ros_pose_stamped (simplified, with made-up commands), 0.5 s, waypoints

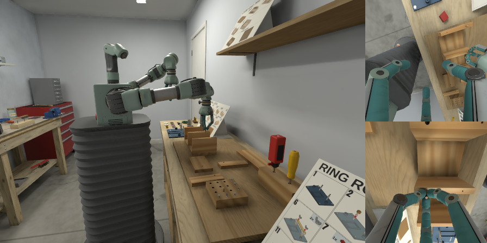R 574 -69 157, 0 0 -100, -76 65 0, 5, tips 0 -9 147, 9 5 147, -10 5 146. L 380 48 351, 0 0 -100, 100 3 0, 76, tips 0 46 147, 39 -23 147, -40 -23 146. Base. Camera 32 -1079 462, 34 91 -22, 94 -35 -1
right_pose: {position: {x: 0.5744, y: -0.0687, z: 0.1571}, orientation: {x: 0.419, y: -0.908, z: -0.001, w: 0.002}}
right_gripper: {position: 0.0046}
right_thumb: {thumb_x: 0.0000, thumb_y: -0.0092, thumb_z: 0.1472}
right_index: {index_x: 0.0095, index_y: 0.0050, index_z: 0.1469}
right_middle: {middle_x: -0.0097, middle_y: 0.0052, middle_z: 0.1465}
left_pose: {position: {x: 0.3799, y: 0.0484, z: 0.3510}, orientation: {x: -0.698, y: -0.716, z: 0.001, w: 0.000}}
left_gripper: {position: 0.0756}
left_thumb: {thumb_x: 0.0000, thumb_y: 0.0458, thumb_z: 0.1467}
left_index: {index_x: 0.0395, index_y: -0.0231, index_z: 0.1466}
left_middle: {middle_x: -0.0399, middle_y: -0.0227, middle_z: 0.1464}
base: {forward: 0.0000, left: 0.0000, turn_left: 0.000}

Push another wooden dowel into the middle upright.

right_pose: {position: {x: 0.5735, y: -0.0685, z: 0.1645}, orientation: {x: 0.423, y: -0.906, z: -0.002, w: -0.001}}
right_gripper: {position: 0.0000}
right_thumb: {thumb_x: 0.0000, thumb_y: -0.0063, thumb_z: 0.1456}
right_index: {index_x: 0.0055, index_y: 0.0034, index_z: 0.1454}
right_middle: {middle_x: -0.0064, middle_y: 0.0038, middle_z: 0.1452}
left_pose: {position: {x: 0.3790, y: 0.0492, z: 0.3514}, orientation: {x: -0.698, y: -0.716, z: -0.001, w: -0.004}}
left_gripper: {position: 0.0753}
left_thumb: {thumb_x: 0.0000, thumb_y: 0.0464, thumb_z: 0.1471}
left_index: {index_x: 0.0396, index_y: -0.0232, index_z: 0.1468}
left_middle: {middle_x: -0.0397, middle_y: -0.0224, middle_z: 0.1464}
base: {forward: 0.0003, left: 0.0002, turn_left: 0.000}
